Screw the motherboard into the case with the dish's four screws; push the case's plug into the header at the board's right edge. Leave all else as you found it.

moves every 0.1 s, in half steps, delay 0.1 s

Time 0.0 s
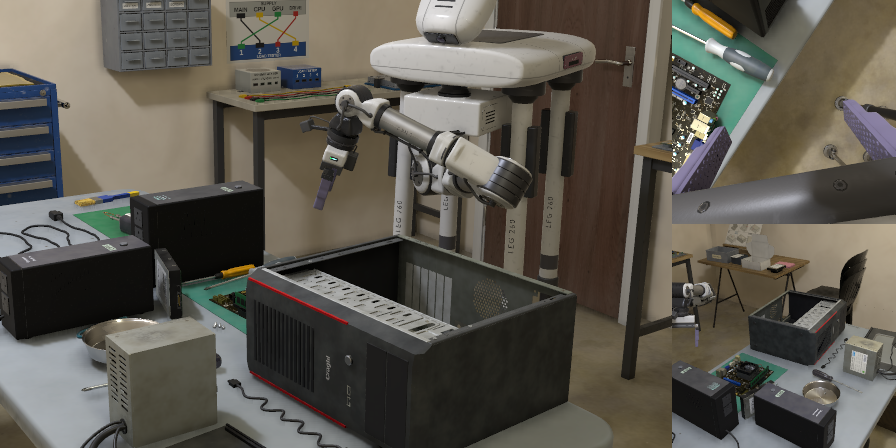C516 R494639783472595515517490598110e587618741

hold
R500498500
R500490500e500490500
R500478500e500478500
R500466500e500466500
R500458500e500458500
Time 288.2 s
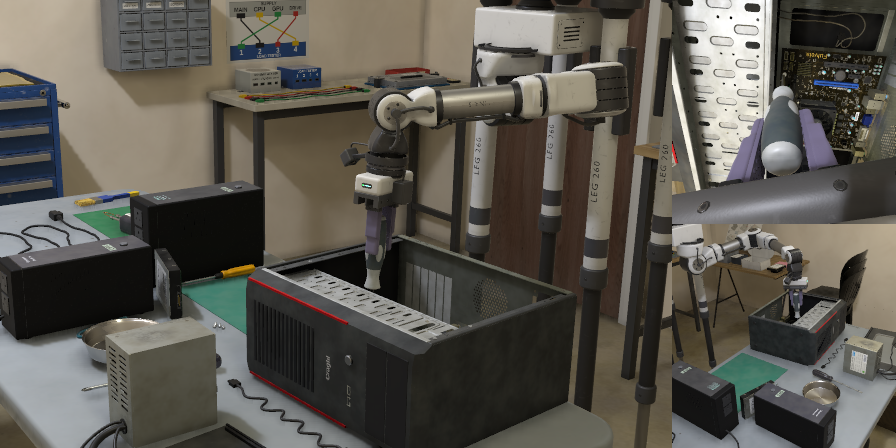C516 R518625642494600496537506593031e610558664

R500498504507372505500
R499498505507374505500
R496498505507374505500
R498500504508372507500
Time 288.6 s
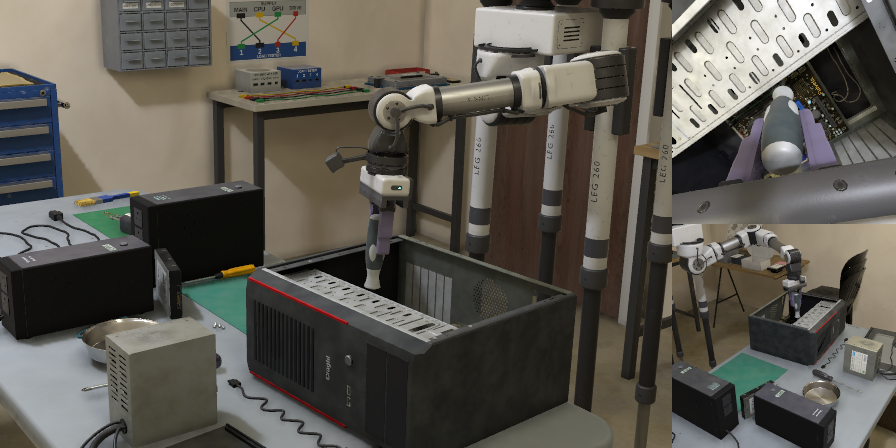C516 R518625643494600495453501588031e609553665

R495498503508372507500
R495500503508374507500
R495498503507374505500
R497498502507374505500e490482503
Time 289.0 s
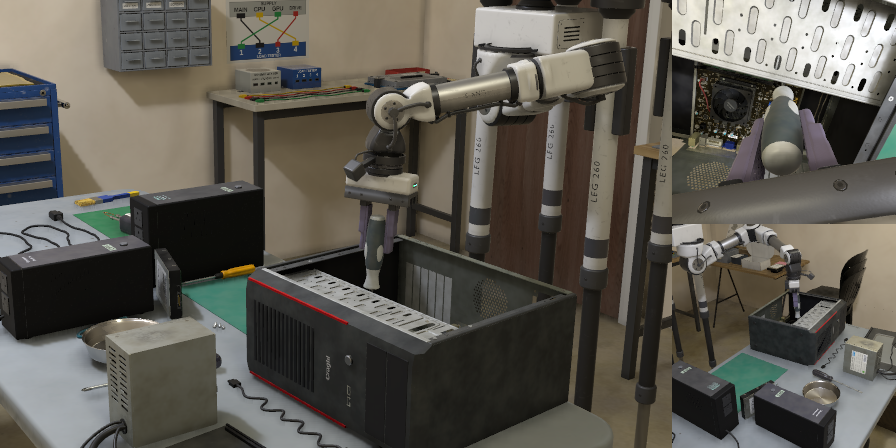C516 R517625644494600496402495521031e608548666

R496498500507372505500e494506497
R495500499508372507500e497514495
R494500497508374507500
R495498496507374505500
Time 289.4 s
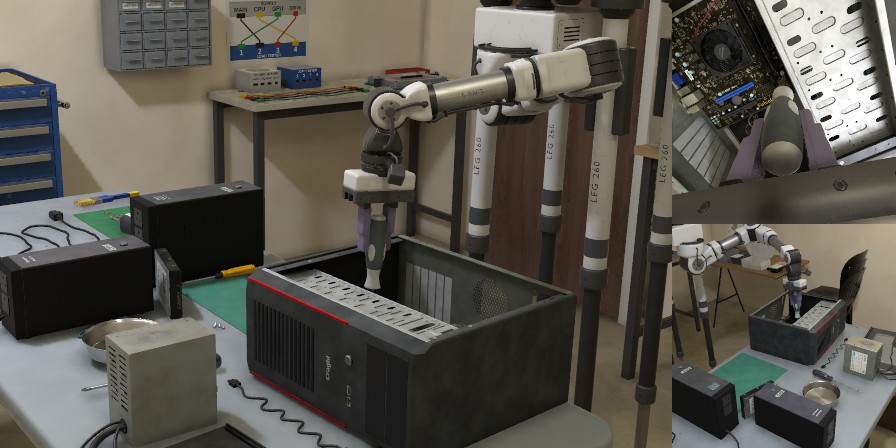C516 R516625644494600496421493438031e606549666

R496498498507374505500
R498498497507380505500
R499498498505420504500
hold
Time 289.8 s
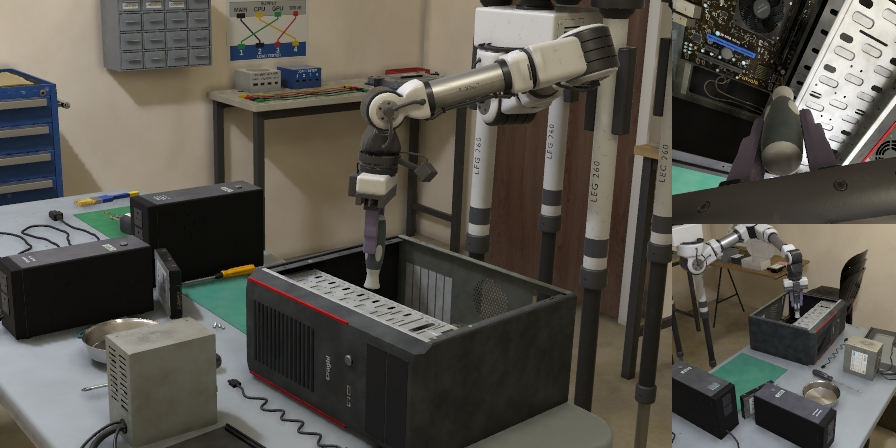C516 R515624643495600496486495401031e604544667

R500500500
R500500500500500500500
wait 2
R503504498
R505510497
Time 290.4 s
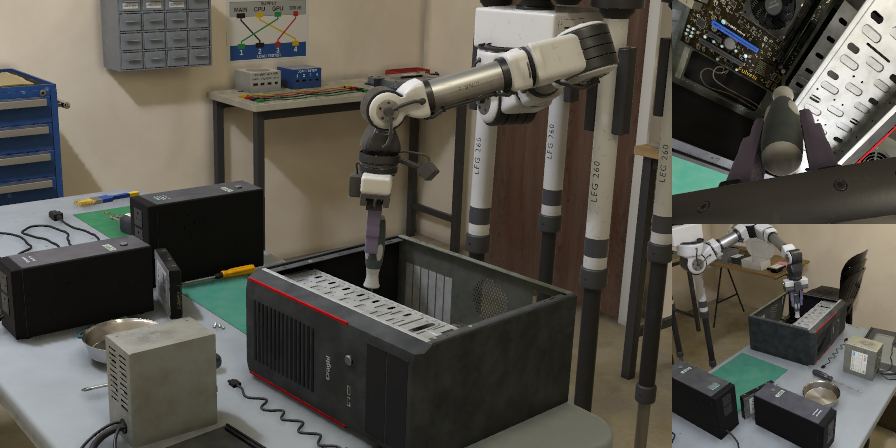C516 R515624643495600496489495401031e604543667

R506512499
R502510499
R500510500
R500510500500508500500
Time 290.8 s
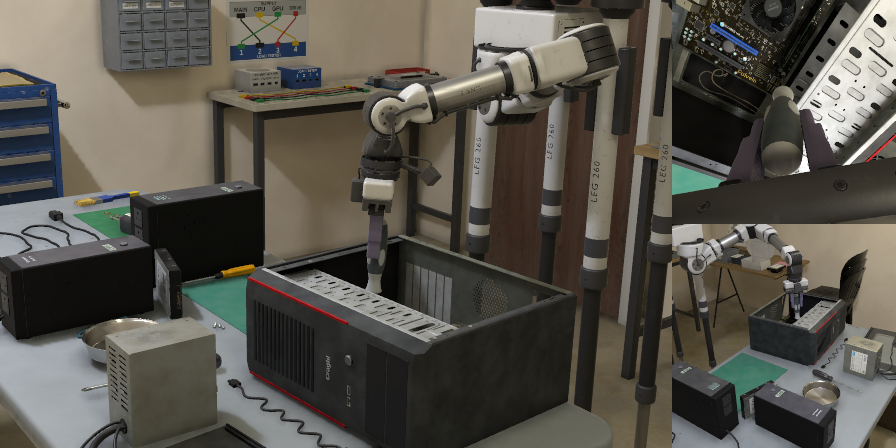C516 R516627643495600496488495401031e605544667

R499510503497548499500
R500510504495592496500
R500510504493620495500
R504510502494628494500
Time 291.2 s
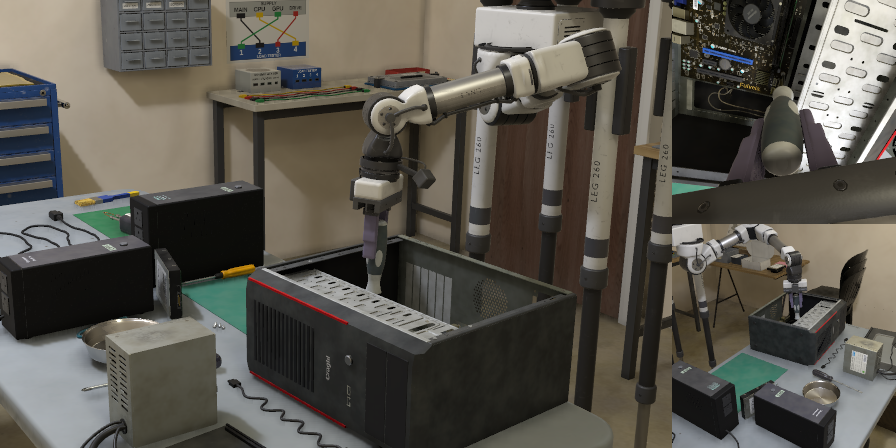C516 R516627643495600495441493419031e605547666

R505510501493628495500
R505510501493628495500
R505510501493628495500
R504510500492628493500
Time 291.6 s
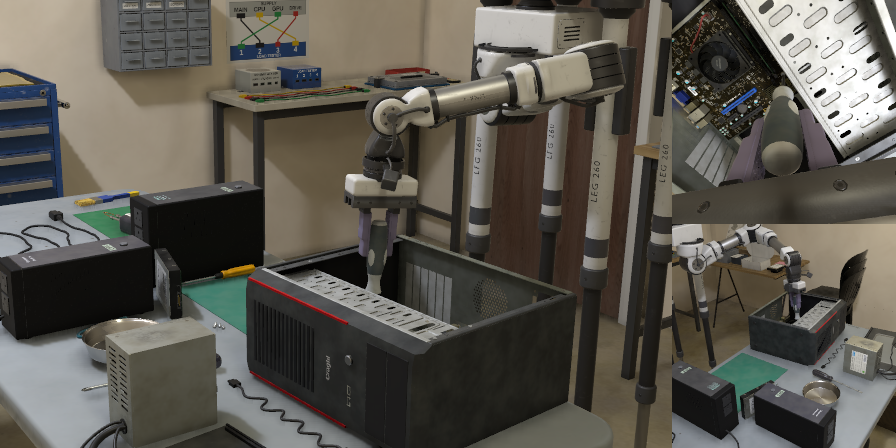C516 R517627644494600496400494493031e608552665

R505510497492628493500
R505510497493628495500
R506510494493630495500
R504510495493630495500
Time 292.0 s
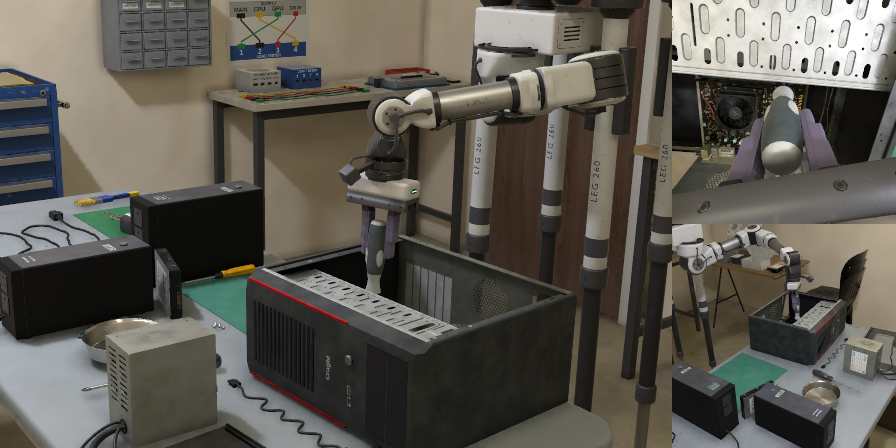C516 R518627644494600496431499572031e609555665

R503510494492628493500
R501510495492628493500
R500510493492628493500
R500510493493628495500
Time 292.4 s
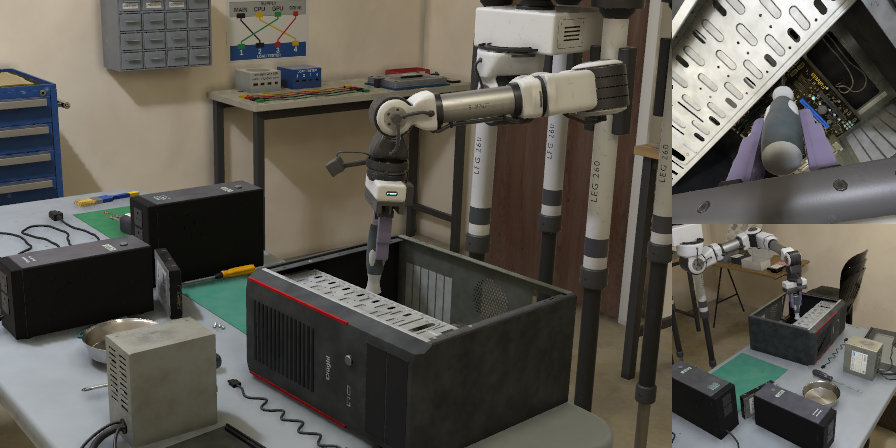C516 R518627643494600496500504600031e610558664

R500508493493628495500
R499508494493628495500
R495508496492628493500
R495508496492628493500
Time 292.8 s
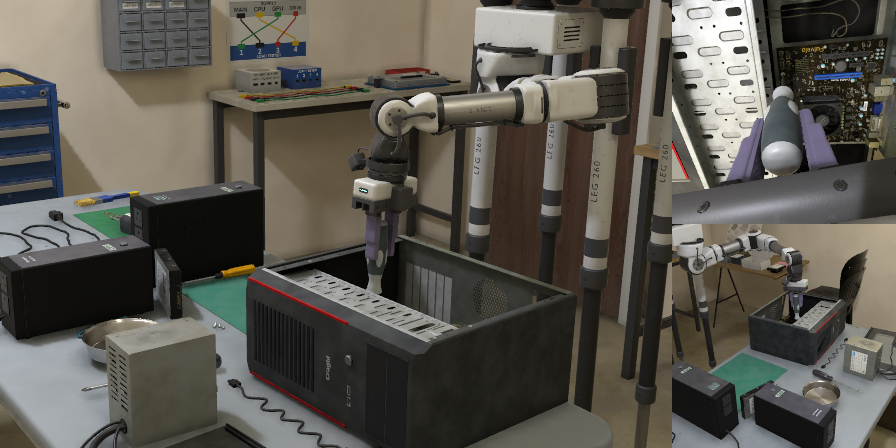C516 R518627642494600496576507564031e610561664

R494508497492628493500
R496508498493628495500
R495508499493628495500
R496508500493628495500
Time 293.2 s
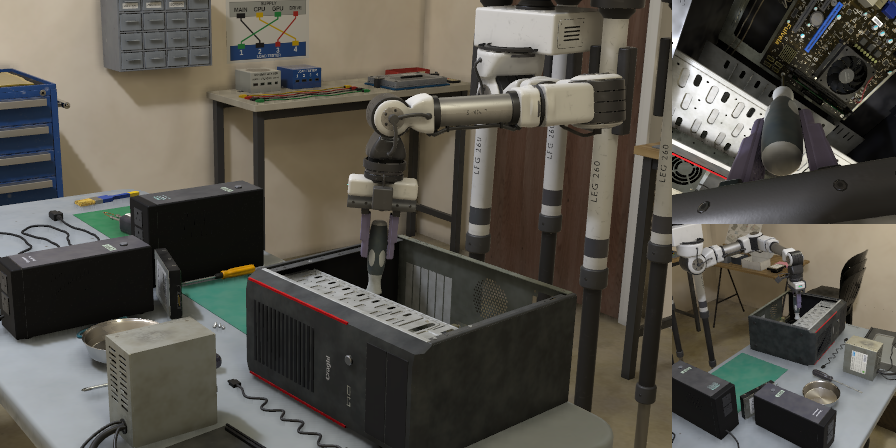C516 R517627641495600496598505483031e609563663

R494508501493630495500
R495508503493622495500
R498502504495580496500
R501494502497526499500
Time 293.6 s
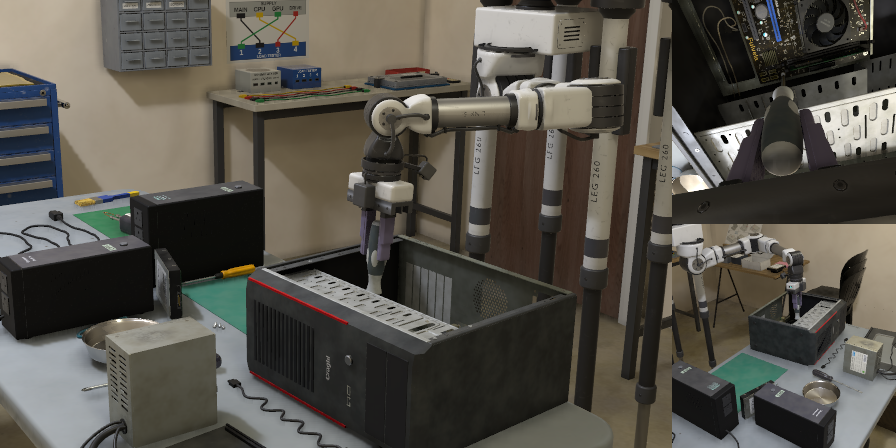C516 R516627642495600496550499413031e608565663

R503490501504460502500
R503486498507408505500
R503490498507380505500
R503496498507374505500
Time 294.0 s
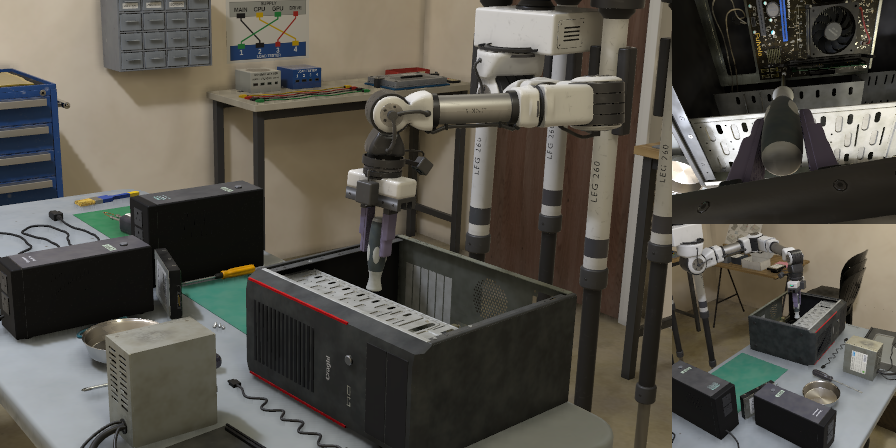C516 R517625642494600496585503447031e609563663

R504500500507374505500
R504500500508374507500
R503498501508374507500
R503498501507374505500e501492502
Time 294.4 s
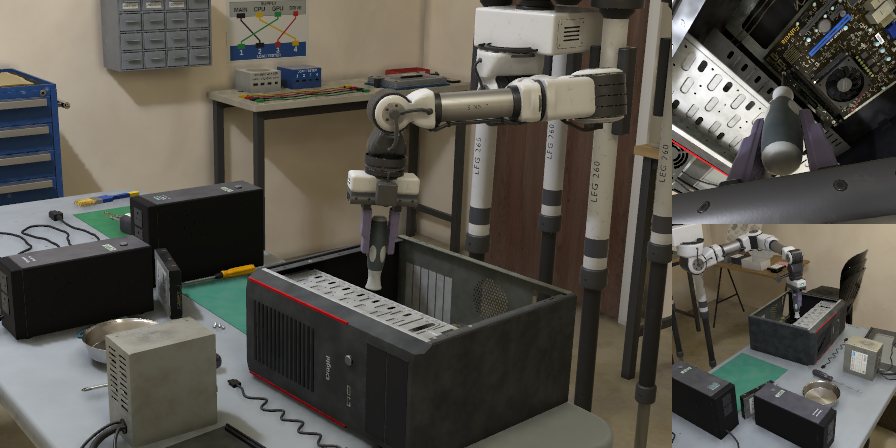C516 R517625642494600496598507520031e609561664

R502500503507372505500
R502500503508372507500
R503500505508374507500
R500498504508374507500
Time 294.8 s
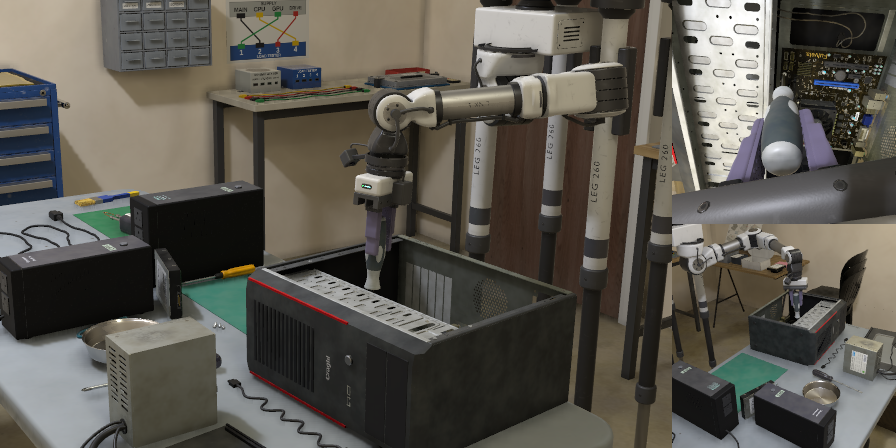C516 R518625642494600496537506593031e610558664

R499500505507374505500
R498498504507372505500
R499500505507372505500
R498498504508372507500
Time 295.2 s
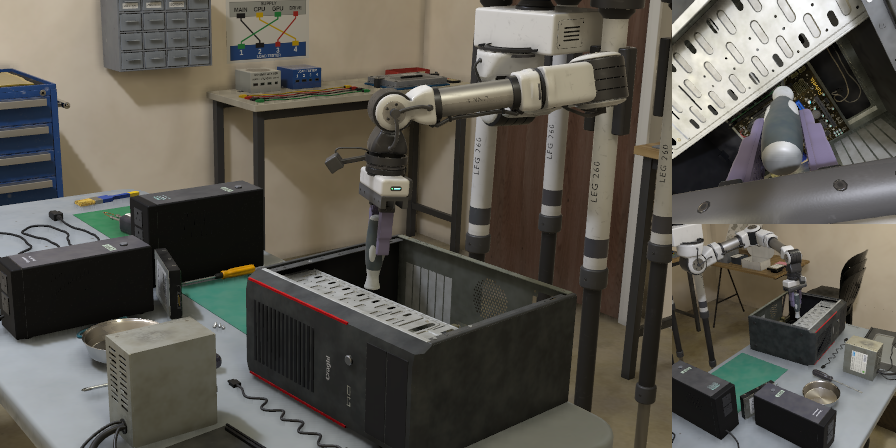C516 R518625643495600496453501588031e609553665

R496498505508374507500
R495498503508374507500
R494500501507374505500e490482503
R496500500507372505500
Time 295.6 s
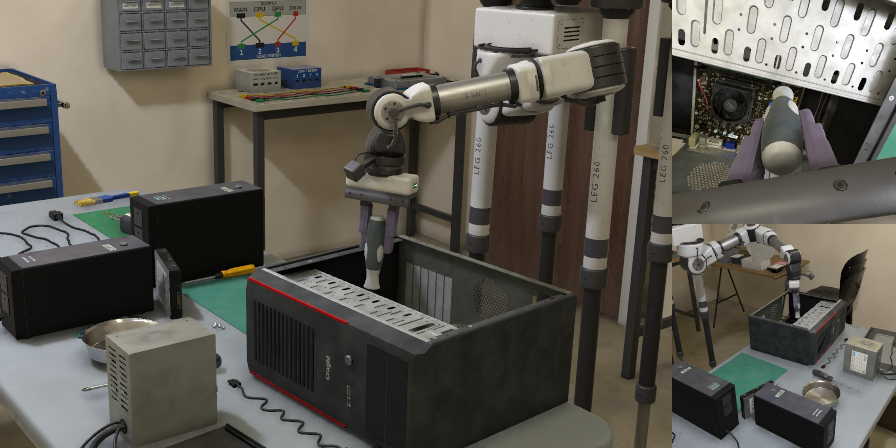C516 R517625644494600496402495521031e608549666

R496500500507372505500
R495498499508374507500e496504498
R495496499508374507500e497514495
R496500498508372507500
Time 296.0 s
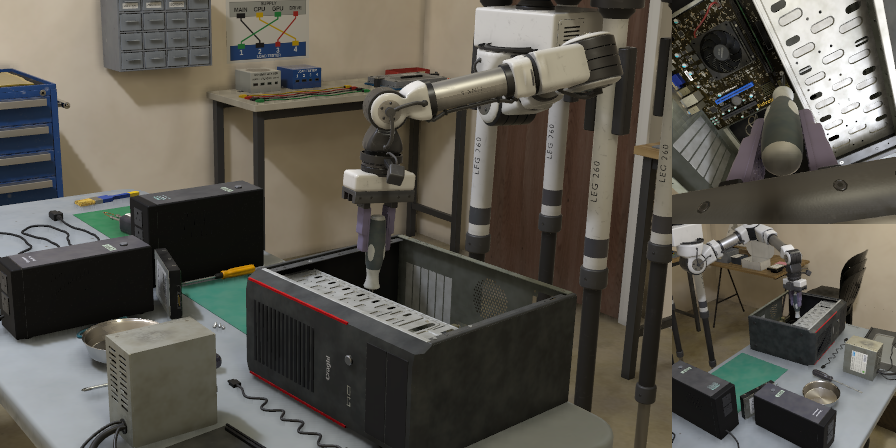C516 R516625644494600496415493448031e606547666

R495498496507372505500
R498498497507382505500
R499498498506422503500
R500500500503466501500
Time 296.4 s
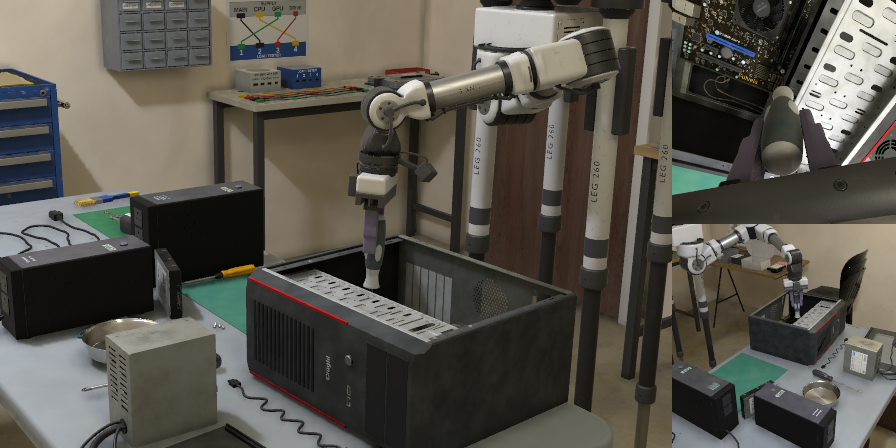C516 R515625643494600496485495401031e605545667

hold
R500500500
hold
R502502499
R506506499
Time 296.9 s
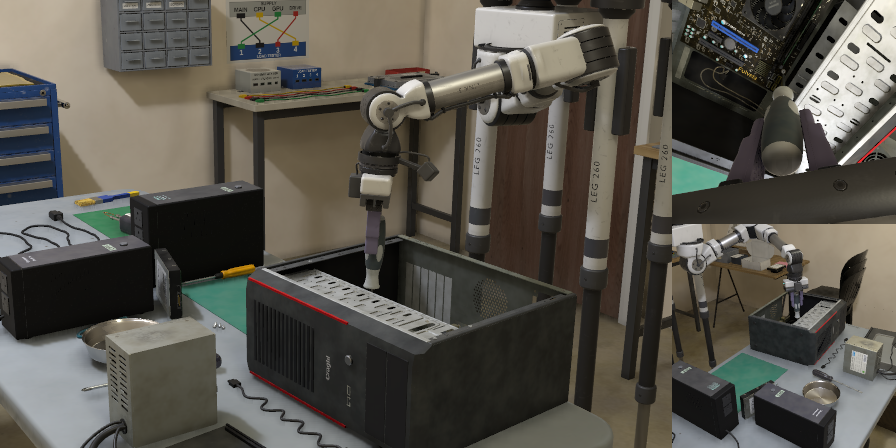C516 R515625643495600496488495401031e604544667

R506510499
R503510498
R500510500
R500512500
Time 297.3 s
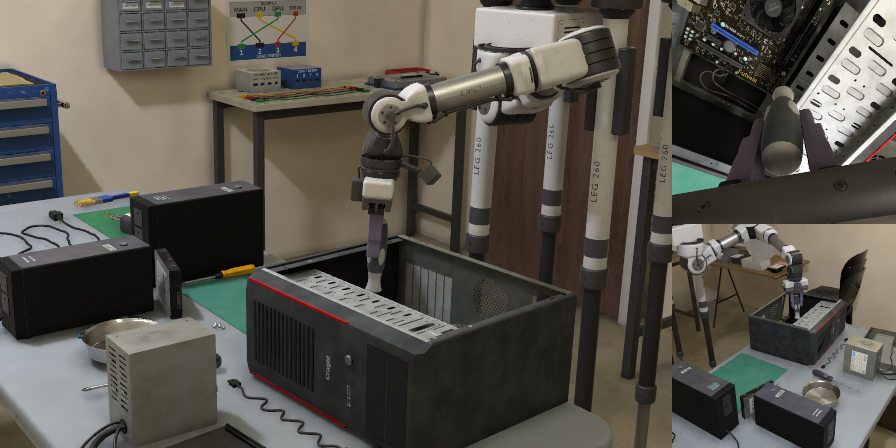C516 R516626643495600496488495401031e605545667

R498510501497526499500
R499506503496572498500
R499508503493610495500
R502508503493626495500
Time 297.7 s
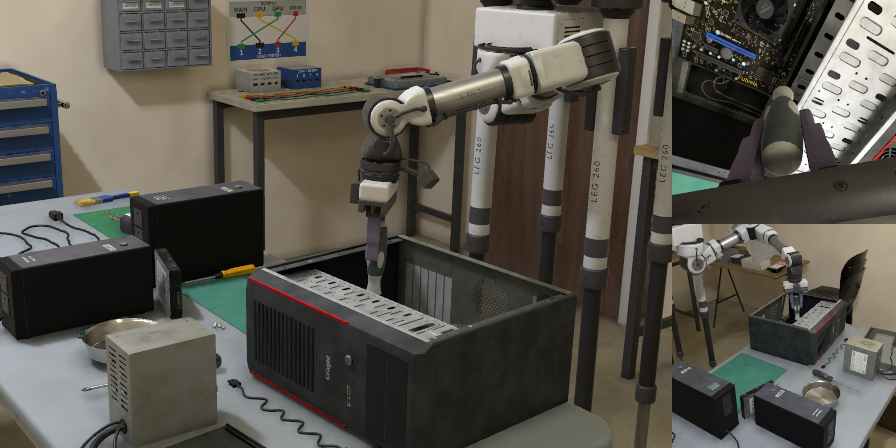C516 R516627643495600496469494405031e605547666

R504508502493628495500
R505508501493628495500
R505508501493628495500
R507508500493628495500
